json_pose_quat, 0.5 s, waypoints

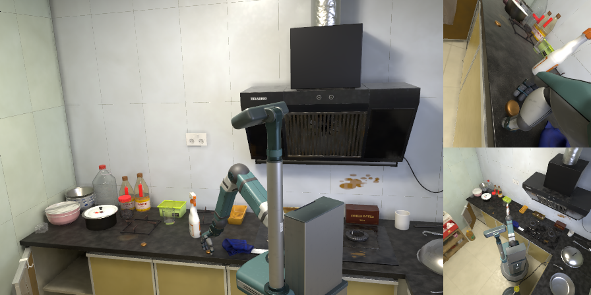R 648 -66 15, 1 0 -100, 99 -14 1, 52, tips 15 12 124, 21 79 126, 4 79 125. Base. Camera -853 1059 1041, 74 -62 -23, -65 -76 -5
{"arm": {"position": [0.648, -0.066, 0.015], "rotation": [0.001, 0.755, 0.656, 0.002], "gripper": 0.052, "thumb": [0.015, 0.012, 0.124], "index": [0.021, 0.079, 0.126], "middle": [0.004, 0.079, 0.125]}, "base": [0.000, 0.000, 0.000]}

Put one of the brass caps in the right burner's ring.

{"arm": {"position": [0.648, -0.067, 0.012], "rotation": [0.003, 0.755, 0.655, 0.003], "gripper": 0.042, "index": [0.021, 0.069, 0.126], "middle": [0.004, 0.068, 0.125]}}
